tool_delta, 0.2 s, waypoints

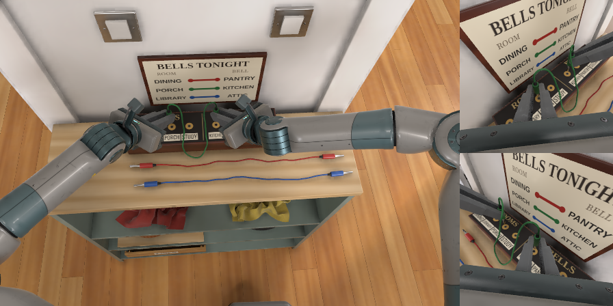R 5 838 516, -49 64 59, 77 0 63, 14. L -134 838 505, 39 65 66, 86 0 -50, 14. Base. Camera 957, 4 90 43, 100 -4 0

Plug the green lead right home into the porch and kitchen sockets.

R496499502500500500486 L497500503500500500486 B500500500
